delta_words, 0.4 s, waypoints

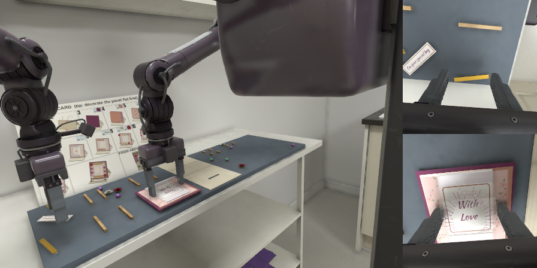R -116 279 592, 0 100 0, 76 0 65, 78. L -309 236 433, 0 100 0, 65 0 -76, 60. Base. Camera 1221, -2 24 97, 100 8 0

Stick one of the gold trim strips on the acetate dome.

R right 5 up 31 away 3 L left 13 down 5 near 17 ccw 7 open 18 B500500500
